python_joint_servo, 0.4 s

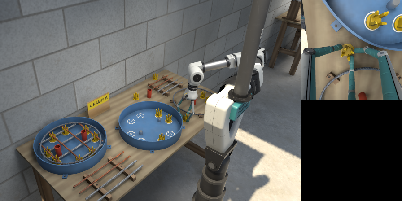R joints 71 79 -89 122 -102 69 -108, 366 -279 17, 6 11 -99, 88 -47 0, 31, tips 0 -36 200, 13 7 199, -12 7 200. Torso joints 369. Base. Camera -311 902 1073, 51 -64 -57, -76 -65 4
arm.servo_j([1.231, 1.372, -1.547, 2.125, -1.781, 1.209, -1.877])
arm.gripper.move(0.031)
arm.move_thumb(0.000, -0.036, 0.200)
arm.move_index(0.013, 0.007, 0.199)
arm.move_middle(-0.012, 0.007, 0.200)
torso.move(0.369)
base.move(0.000, 0.000, 0.000)

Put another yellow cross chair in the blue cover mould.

arm.gripper.move(0.004)
arm.move_thumb(0.000, -0.023, 0.200)
arm.move_index(0.008, 0.005, 0.199)
arm.move_middle(-0.008, 0.005, 0.199)
